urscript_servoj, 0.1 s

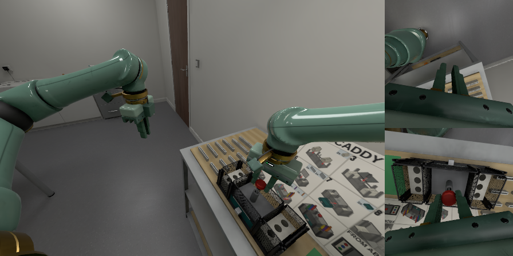R joints 129 17 -123 103 138 -75 115, 452 -67 163, -1 0 -100, 39 92 0, 28. L joints 112 66 -86 111 150 -131 15, 430 333 253, 0 0 -100, 98 18 0, 13. Torso joints 307. Base. Camera 158 36 522, 76 33 -56, 39 -92 0
servoj([2.2522, 0.2901, -2.1507, 1.7932, 2.4082, -1.3064, 1.9990]) # right
rq_move(190) # right
servoj([1.9635, 1.1524, -1.4925, 1.9397, 2.6142, -2.2941, 0.2678]) # left
rq_move(225) # left
set_torso([0.307])
set_base([0.000, 0.000, 0.0000])

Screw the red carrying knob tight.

servoj([2.2509, 0.2835, -2.1617, 1.7928, 2.3987, -1.2998, 2.0190]) # right
rq_move(255) # right
servoj([1.9638, 1.1497, -1.4927, 1.9366, 2.6146, -2.2947, 0.2678]) # left
set_base([0.000, 0.000, -0.0001])
